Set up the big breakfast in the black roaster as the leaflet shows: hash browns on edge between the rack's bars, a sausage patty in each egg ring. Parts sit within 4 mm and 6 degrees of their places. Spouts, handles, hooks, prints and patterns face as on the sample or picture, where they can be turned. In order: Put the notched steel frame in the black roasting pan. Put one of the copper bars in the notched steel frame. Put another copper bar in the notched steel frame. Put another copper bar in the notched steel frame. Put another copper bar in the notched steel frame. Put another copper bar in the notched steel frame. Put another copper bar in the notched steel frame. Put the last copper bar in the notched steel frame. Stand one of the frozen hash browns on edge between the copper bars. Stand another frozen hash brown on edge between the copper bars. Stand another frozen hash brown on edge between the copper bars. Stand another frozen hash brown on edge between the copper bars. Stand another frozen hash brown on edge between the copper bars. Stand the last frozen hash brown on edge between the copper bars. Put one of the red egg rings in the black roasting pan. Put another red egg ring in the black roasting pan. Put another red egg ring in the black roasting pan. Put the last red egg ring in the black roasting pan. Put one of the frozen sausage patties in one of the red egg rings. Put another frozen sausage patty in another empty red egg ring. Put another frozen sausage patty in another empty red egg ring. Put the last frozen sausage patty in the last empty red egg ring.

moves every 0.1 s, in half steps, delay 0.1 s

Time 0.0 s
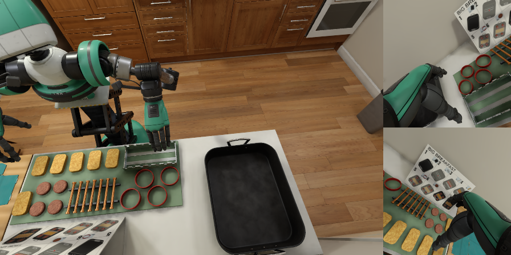C559 R363627314500600500513500401096t515488623i521606624m504606625r487607622l472604602e275598339 L467644329499600500487500599096t515512623i521394624m504394625r487393622l472396602e468656410

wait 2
R504502501502502494500
R513504503508502488500
R523508507512504481500e496508496
R530508511517508472500e494506498
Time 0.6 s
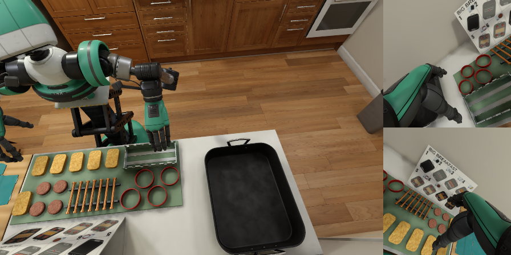C559 R365628314505600503512503401096t515488623i521606624m504606625r487607622l472604602e275599339 L467644329499600500487499599096t515512623i521394624m504394625r487393622l472396602e468656410

R539508516522512463500e490510496
R547506520530514454500e487516494
R554502521538518448500e487522491
R558492522546524442500e485526490
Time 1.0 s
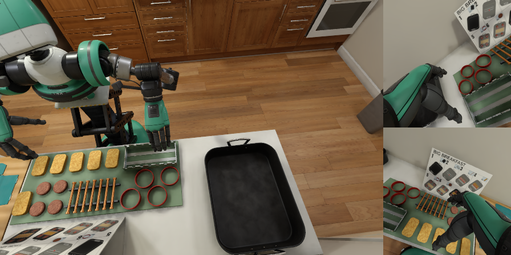C559 R374629318532593518507517402096t515488623i521606624m504606625r487607622l472604602e274601338 L467644329499600500487499599096t515512623i521394624m504394625r487393622l472396602e468656410

R559482523556528437500e484526491
R561470522564532434500e481528491
R559456518575538430500e481530491
R553442510585542428500e477530493
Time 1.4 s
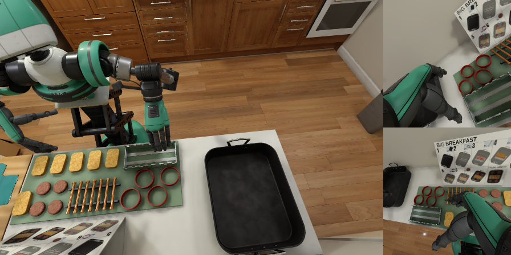C559 R388623323572558539503553415096t515488623i521606624m504606625r487607622l472604602e271606336 L467644329499600500487499599096t515512623i521394624m504394625r487393622l472396602e468656410

R542430498596544428500e478536491
R530418481608544427500e478540491
R514412467620542425500e471538496
R496410453629538424500e469538499
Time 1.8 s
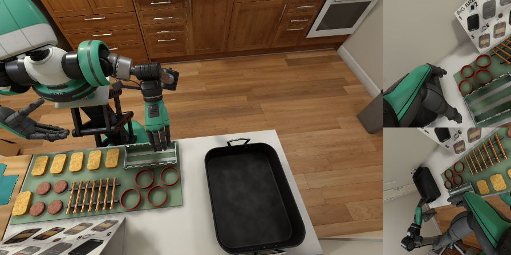C559 R397606322595489528521591465096t515488623i521606624m504606625r487607622l472604602e267612334 L467644329499600500487500599096t515512623i521394624m504394625r487393622l472396602e468656410

R477414448635532427500e467534501
R463428443636526431500e468530503 L499498501
R452444439631522437500e466524508
R444468431627522442500
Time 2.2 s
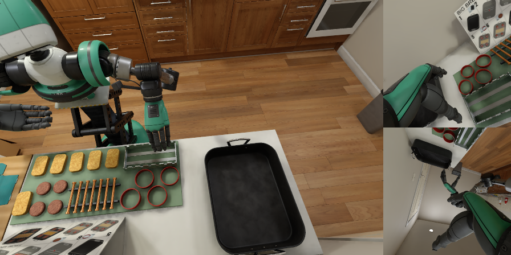C559 R392588309577443472564568537096t515488623i521606624m504606625r487607622l472604602e261618335 L467644329499600500487499599096t515512623i521394624m504394625r487393622l472396602e468656410

R437492423624524445500
R431524415624526447500e468520512
R428550415623530452500e471520512
R427576422619532456500e472516513
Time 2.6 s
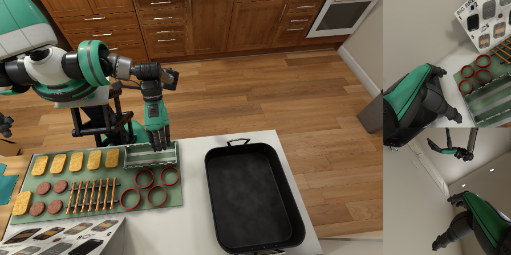C559 R378589290549469419585495553096t515488623i521606624m504606625r487607622l472604602e254621337 L467644329499600500487500599096t515512623i521394624m504394625r487393622l472396602e468656410

R428596436615534461500e471514514
R426612453611538465500e474512514
R426622472607540470500e473510516
R429626490603540474500e475508516
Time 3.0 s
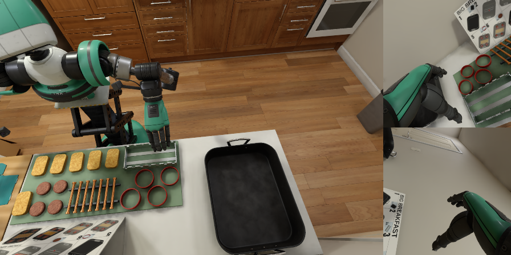C559 R362612278527532409584445506096t515488623i521606624m504606625r487607622l472604602e248625340 L467644329499600500487499599096t515512623i521394624m504394625r487393622l472396602e468656410

R430624507596542479500e480510514
R429618520591544482500e480510514
R428608530584546481500e477510517
R430596537577546483500
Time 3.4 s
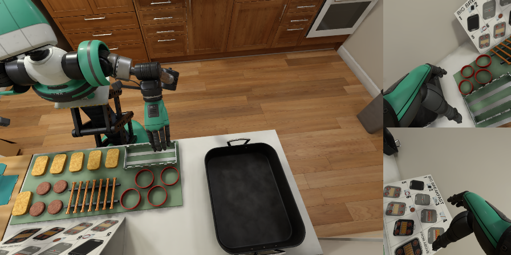C559 R348639280514580442567449446096t515488623i521606624m504606625r487607622l472604602e243627343 L467644329499600500487500599096t515512623i521394624m504394625r487393622l472396602e468656410

R433578537570546485500
R439566539563544486500
R446552537555540490500
R454540534544534493500
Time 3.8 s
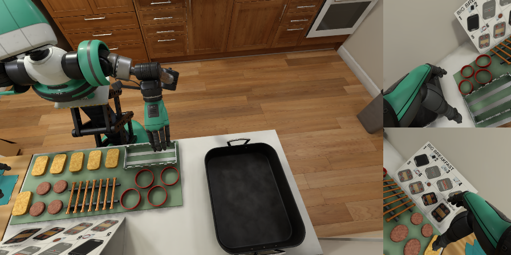C559 R334656289512597481540478411096t515488623i521606624m504606625r487607622l472604602e239630347 L467644329499600500487499599096t515512623i521394624m504394625r487393622l472396602e468656410

R465528528534528495500
R473520521525522496500
R484512515517514499500
R492506506508506500500
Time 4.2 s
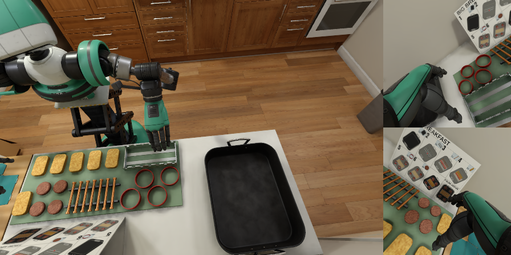C559 R327661295515599501522498402096t515488623i521606624m504606625r487607622l472604602e236631349 L467644329499600500487499599096t515512623i521394624m504394625r487393622l472396602e468656410

hold
hold
R500498500
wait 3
B500501500
B499504499
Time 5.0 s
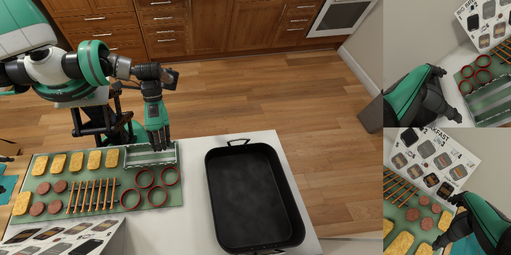C559 R327662296515599503521500402096t515488623i521606624m504606625r487607622l472604602e236631349 L467644329499600500487499599096t515512623i521394624m504394625r487393622l472396602e468656410

B498509499
B498514498
B497519498
B496523497
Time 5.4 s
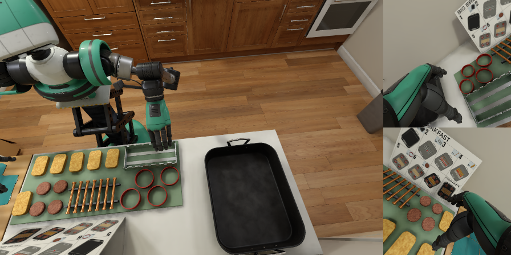C559 R329662297515599503520500402096t515488623i521606624m504606625r487607622l472604602e239631350 L469644330499600500488499599096t515512623i521394624m504394625r487393622l472396602e471656410

B495527497
B495531496
B494535495
B494539495
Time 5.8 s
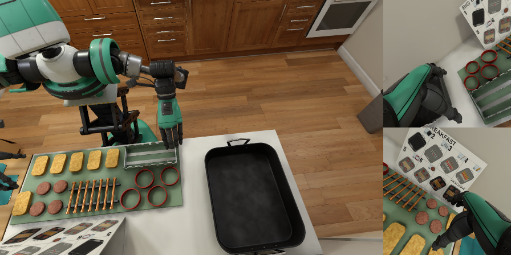C559 R338662300515599503520500402096t515488623i521606624m504606625r487607622l472604602e248631354 L479644332499600500488499599096t515512623i521394624m504394625r487393622l472396602e481656412

B493543495
B493546494
B492549493
B492552493
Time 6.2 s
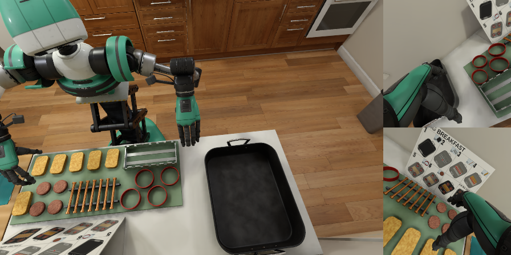C559 R353662305515599503518500402096t515488623i521606624m504606625r487607622l472604602e263631361 L494644334499600501490499599096t515512623i521394624m504394625r487393622l472396602e497656415

B491554493
B491556493
B491558493
B490559493
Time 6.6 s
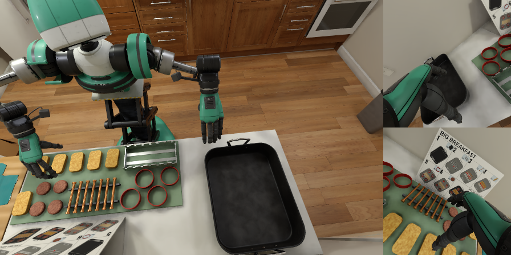C559 R372662311515599502516500401096t515488623i521606624m504606625r487607622l472604602e283631369 L513644337499600501492499600096t515512623i521394624m504394625r487393622l472396602e518656418

B490560492
B490561492
B491561492
B490561493
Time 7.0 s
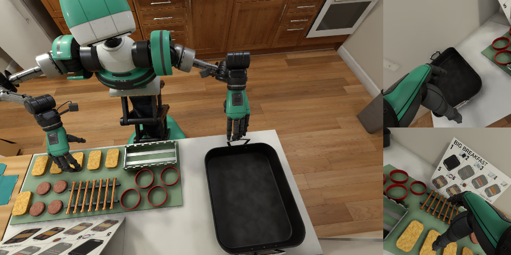C559 R393662317515599502514500401096t515488623i521606624m504606625r487607622l472604602e306631377 L535644341499600500494499600096t515512623i521394624m504394625r487393622l472396602e542656421

B490560492
B490559492
B491558492
B491557493
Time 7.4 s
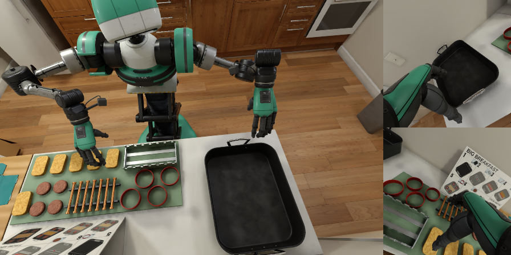C559 R414662323515599502512500401096t515488623i521606624m504606625r487607622l472604602e328631385 L557644344499600501496499600096t515512623i521394624m504394625r487393622l472396602e565656424

B491555493
B491552494
B492550494
B493547494
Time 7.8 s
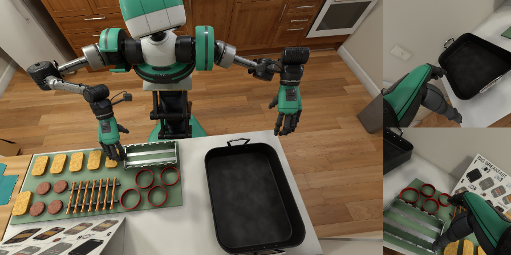C559 R434662328515599502510500400096t515488623i521606624m504606625r487607622l472604602e349631391 L577644346499600501498499600096t515512623i521394624m504394625r487393622l472396602e587656426

B493544494
B493540495
B494536495
B495532496
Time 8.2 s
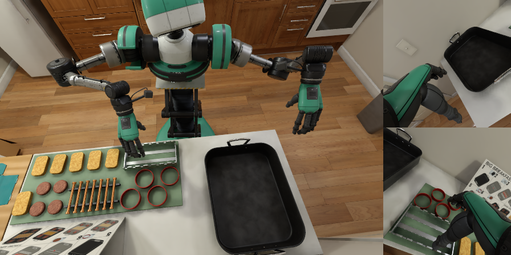C559 R450662332515599501508500400096t515488623i521606624m504606625r487607622l472604602e366631396 L593644347499600501500499600096t515512623i521394624m504394625r487393622l472396602e605656427

B495528496
B496524497
B497520497
B498515498
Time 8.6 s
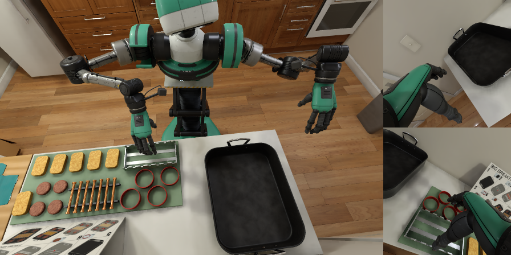C559 R461662334515599501507500400096t515488623i521606624m504606625r487607622l472604602e377631399 L604644348499600501501499600096t515512623i521394624m504394625r487393622l472396602e616656428

B498511499
hold
hold
hold
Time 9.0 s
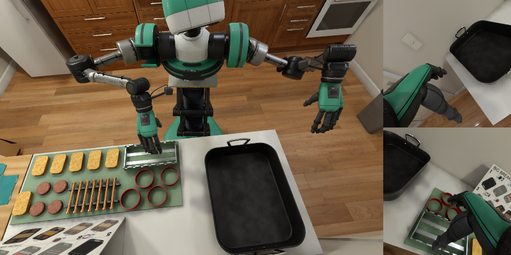C559 R465662335515599501507500400096t515488623i521606624m504606625r487607622l472604602e382631400 L608644348499600501501499600096t515512623i521394624m504394625r487393622l472396602e621656428

hold
hold
hold
hold
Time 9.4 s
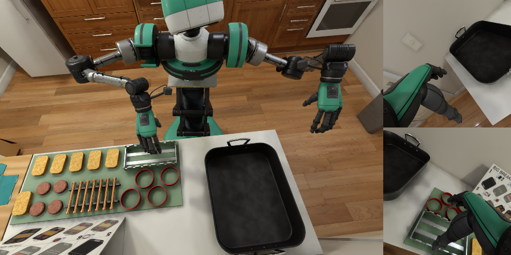C559 R465662335515599501507500400096t515488623i521606624m504606625r487607622l472604602e382631400 L608644348499600501501499600096t515512623i521394624m504394625r487393622l472396602e621656428

Li499500500m500507500r500502500
Li497500500m500533494r500520501l501508504
Li495500500m501555473r501551487l503537506
Lm502549457r502561457l507560486
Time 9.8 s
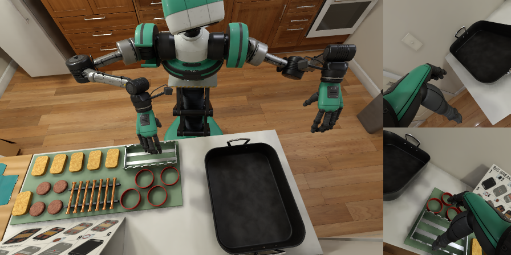C559 R465662335515599501507500400096t515488623i521606624m504606625r487607622l472604602e382631400 L608644348499600501501499600096t515512623i520394624m504408625r487400622l472398603e621656428

Li497500500m502525462r502539448l506551460
Lm501507480r502513465l507523456
Lm500502493r501501486l501504476
Lm500500495r500500495l500500492
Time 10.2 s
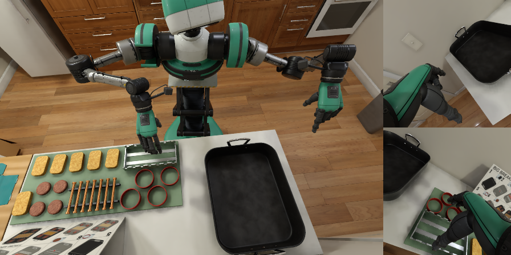C559 R465662335515599501507500400096t515488623i521606624m504606625r487607622l472604602e382631400 L608644348499600501501499600071t515512623i515395624m506456579r490460571l479462571e621656428

Lm500500496
Ri499500500m500493500r500499500 Ll500500498
Ri497500500m500467494r500480501l501492504 Ll500500498
Ri495500500m501445473r501448487l503463506 Ll500500498
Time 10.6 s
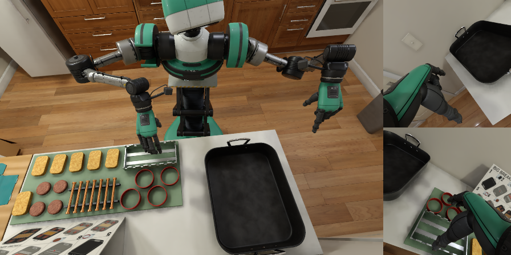C559 R465662335515599501507500400096t515488623i521606624m504604625r487606622l472604602e382631400 L608644348499600501501499600071t515512623i515395624m506456574r490460567l479461562e621656428

Rm502451457r502439457l507440486
Ri497500500m502475462r502461448l506449460 Ll500500499
Rm501493480r502488463l507477456
Rm500498493r501499489l501496476
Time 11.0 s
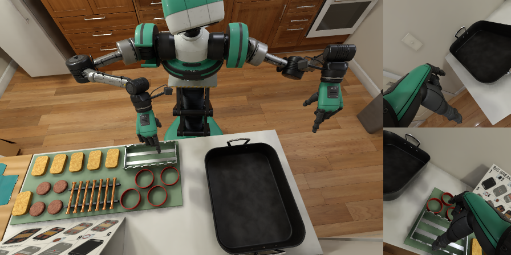C559 R465662335515599501507500400072t515488623i516604624m506545584r489541582l479542588e382631400 L608644348499600501501499600071t515512623i515395624m506457574r490460566l479461561e621656428

Rm500499495r500500498l500500492
Rt500502501i500493502m500500496r500500497l500501495 L497500500t500497501i500507502
R497502500t500508501i500488501 L483504498t500492501i500513501e503492508
R493504502t500512501i500485501 L466510494t500489501i500515501e506484511
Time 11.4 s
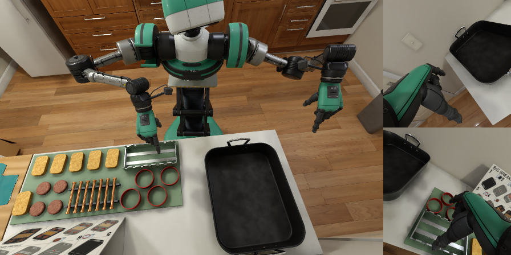C559 R465662335515599501507500400070t515488623i515603624m506543575r490540568l479539562e382631400 L608644348499600501501499600070t515512623i515397624m506457574r490460566l478461560e621656428

R490506502t500513501i500489500 L441518491500498503500t500488501i500511500e506484511
R489508503i500489500 L421524486500498506500t500488500i500511500
R486508504500498497500i500488500 L405530483500498506500t500489500i500512500
R485512505t500503498i500489500 L397534481499498507500t500490500i500511500
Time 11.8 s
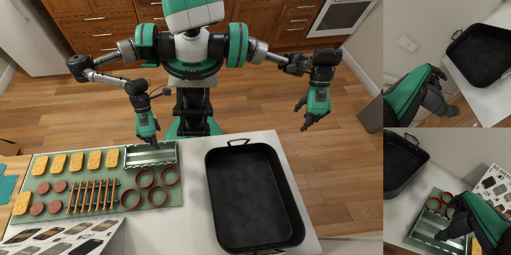C559 R463663335515599501507500400046t515503626i515586626m506544574r490540566l479539560e381632402 L597647346498600501500499600046t515497625i515415626m506457574r490460566l478461560e622653430

R481516507t500508499i500488500 L393536482499498507500t500489500i500512500e500478482
R479518508t500511500i500489500 L393536482499496507500t500490500i500511500e492498461
R475520507500500497500t500512500i500494500 L394534481499496507500t500491500i500506500
R472524507501498496500t500511500i500496500 L394534478499498507500t500490500i500504500
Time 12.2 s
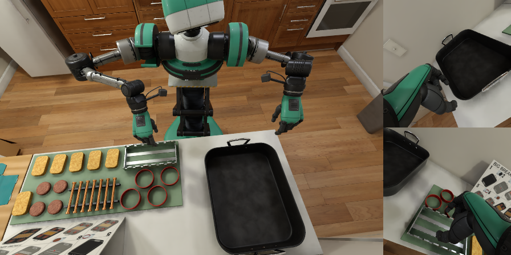C559 R460666336516599501508500400031t515511624i515570626m506543574r490540566l479539560e378633406 L576654342494600501498499600025t515483625i515430626m506457574r490460566l478461560e622649426

R471526509t500510500 L393534479498498506500t500498499i500506499l500499499
R469526510500498497500t500499500i500497500 L391534481498498506500t501486496i502517495m500500498r500499498l501499498
R469526510500498497500t500508498i501489497m500500499r500501499l500500499 L394534481499496507500t500497500i499500500m500499500r500499500l501500500
R468526509500498497500t500502500i499500500m500500501r500501500l500499500 L394534481499496507500t501491499i501505499m500500499r500500499l500500499
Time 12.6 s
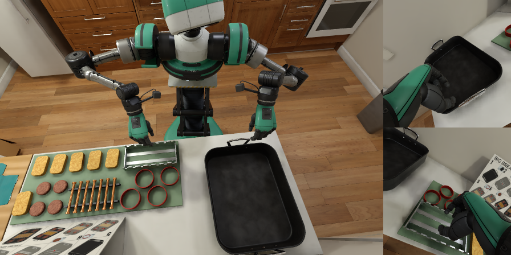C559 R454671338518598501509500400018t515522625i515567626m506543574r490540566l479539560e374635413 L554661338491600500497500600010t515474623i516440624m506457574r490460566l479461559e614658410

R468528509501500496500t499504500i499503500m500500501 L394536481499498507500t499503502i499491502m500500501r500500501l500500501
R468528509t500500501i500504501 L394536481499498507500
R468526512500498497500t501510498i502490497m500500498r500500499l500501499 L395536479t499504501
R468526512500498497500t500502500i500501500m500500499r500499500l500501500 L394534481499496504500
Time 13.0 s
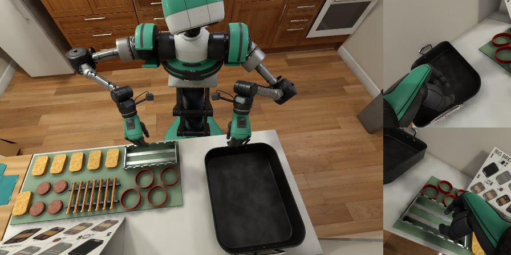C559 R448677340521598502509500400014t515525624i515565625m506543575r490541566l479539560e371637421 L533668334486599500495500600010t515471624i516436625m506456574r490460566l479461560e601665397

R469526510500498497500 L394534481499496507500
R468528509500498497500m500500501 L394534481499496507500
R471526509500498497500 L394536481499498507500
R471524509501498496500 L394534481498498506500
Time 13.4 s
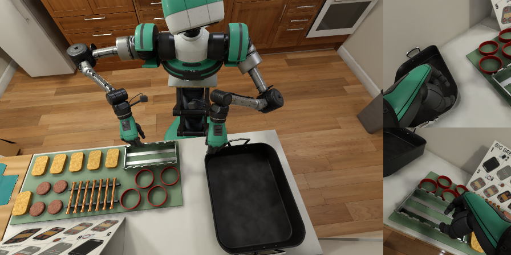C559 R441682342522597502511499401012t515528624i516565625m506544574r490540566l479540560e369637428 L511676330483598499492499600012t515473625i515434625m506456574r490459566l479461560e586670387

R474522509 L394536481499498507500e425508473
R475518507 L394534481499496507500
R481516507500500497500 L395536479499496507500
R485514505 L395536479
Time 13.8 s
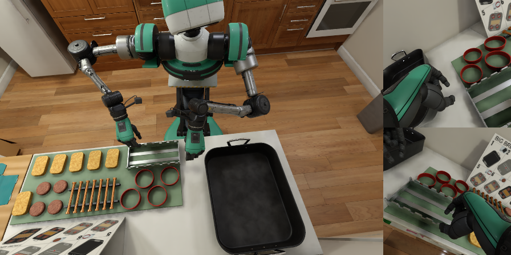C559 R436687343524597503512500401012t515527624i516566625m506544574r490540566l479540560e368637434 L489683326479598499491499600012t515473625i515434625m506456574r490459566l479461560e570672381

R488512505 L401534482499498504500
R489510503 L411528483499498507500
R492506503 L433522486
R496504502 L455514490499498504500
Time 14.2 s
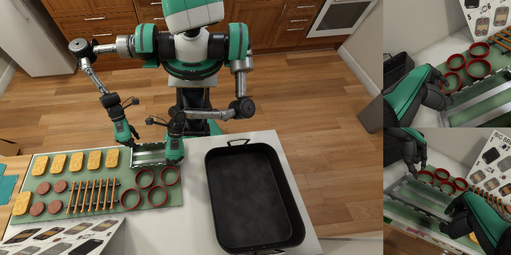C559 R433690344525597502512499401012t515527624i516566625m506544574r490540566l479540560e368637437 L469689322476597498489499599012t515473625i515434625m506456574r490459566l479461560e553673379

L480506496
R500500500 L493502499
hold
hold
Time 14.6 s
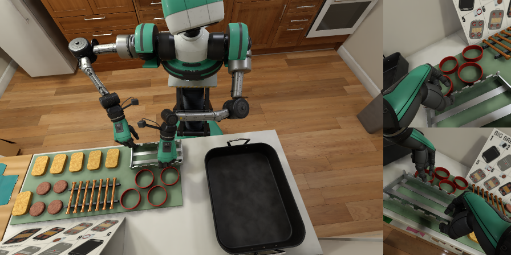C559 R432690344525597503512500401012t515527624i516566625m506544574r490540566l479540560e368637437 L463691321474597497488500599012t515473625i515434625m506456574r490459566l479461560e548673379

hold
R510500501 L511500502e513496498
R521500503499498499500 L524500503
R533502505 L534500504
R534504504 L536506505501500499500
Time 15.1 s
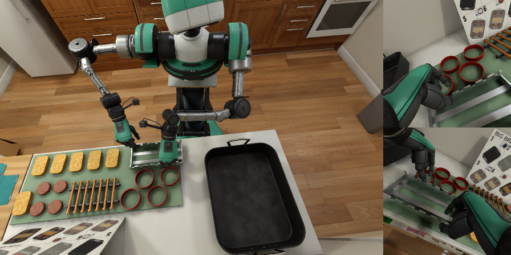C559 R434690344526597502512499401012t515527624i516566625m506544574r490540566l479540560e368637436 L465691321474597497488500599012t515473625i515434625m506456574r490459566l479461560e550672379

R527512503501500499500 L526512504
R514520502 L514520502
R504526501 L504524501
R501524501 L501526501
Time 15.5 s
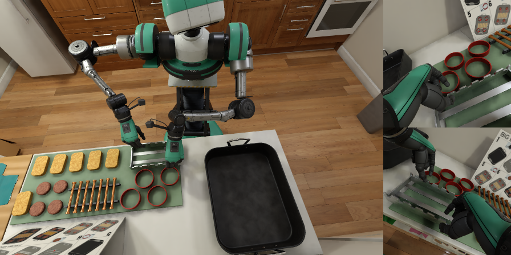C559 R439693345526596503512500401012t515527624i516566625m506544574r490540566l479540560e368638433 L470694322475597498488499599012t515473625i515434625m506456574r490459566l479461560e555675380

R501522501 L501524501
R501520501 L501522501
R500514500
L500504500
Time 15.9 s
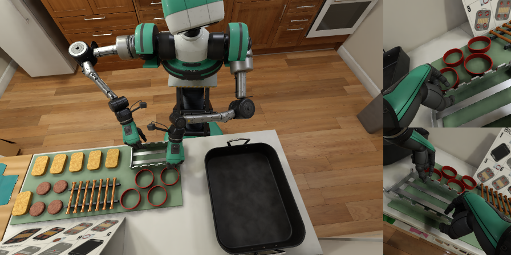C559 R440697345526596503512499401012t515527624i516566625m506544574r490540566l479540560e369639432 L470699322475597498488499599012t515473625i515434625m506456574r490459566l479461560e556677382

hold
Rt500503500i500498500 Lt500496500i500502500
Rt500505500i500496500 Lt500494500i500504500
Rt500505500 Lt500494500i500504500
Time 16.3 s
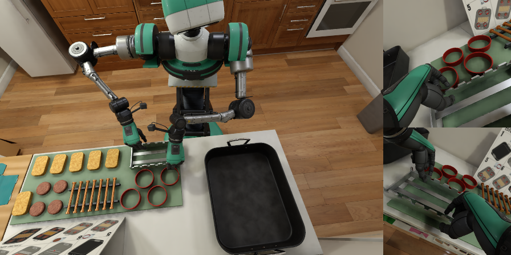C559 R440698345526596503512499401010t515529624i516565625m506543574r490540566l479540560e369639432 L470699322475597498488499599010t515471625i515435625m506456574r490459566l479461560e556677382

Rt500504500i500496500 Lt500495500i500505500
Rt500504500i500496500 Lt500495500i500505500
Rt500504500i500496500 Lt500495500i500505500
Rt499504500i500496500 Lt500495500i501505500
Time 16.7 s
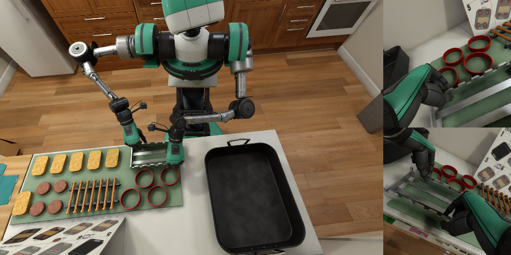C559 R440698345526596503512499401002t515534624i516560625m506543574r490540566l479540560e369639432 L470699322475597498488499599000t515464625i516441626m506456574r490459566l479461560e556677382

Rt500504500i501496500 Lt500495500i501505500
Rt500504500i501495500 Lt500500499i501505500
Rt500504500i500495500 Lt500497499i500503500
Rt500502500i500499500 Lt501490497i501508497m500500499r500500499l500500499
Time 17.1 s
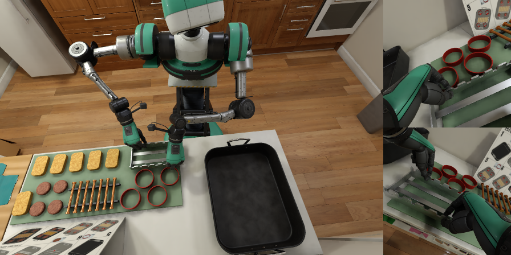C559 R439698345526596503512499401000t515538625i516555626m506543574r490540566l479540560e369639432 L470699322475597498488499599000t515462625i516445626m506456574r490459566l479461560e556677382

Rt501507497i501493497m500500499r500501499l500500499 Lt501482494i502515493m500500497r500500497l500500497
Rt502515494i503486494m500500497r500500497l500500497 Lt502478491i504519491l501500497
Rt502519492i504480491l501500497 Lm500500497r500500497
Rm500500497r500500497 Lm500500497r500500497l501499498
